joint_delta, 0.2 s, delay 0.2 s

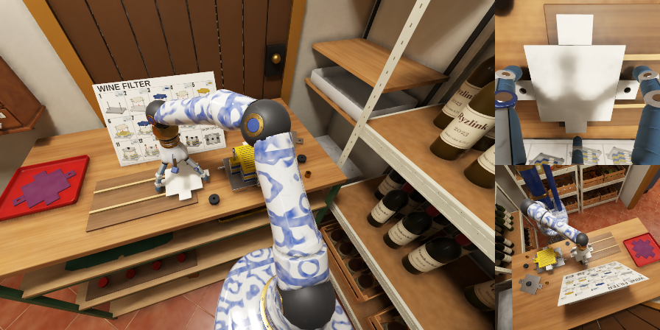R joints 4 43 48 81 -31 71 -14, 531 234 27, -2 2 -100, 48 88 0, 142, tips 0 -93 140, 80 46 140, -80 46 140. Torso joints 419. Base. Camera 16 130 592, 65 -18 -74, -27 -96 0

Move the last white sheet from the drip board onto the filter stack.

R500501498504499494501497t500515506i486492506m514492506 B500500500
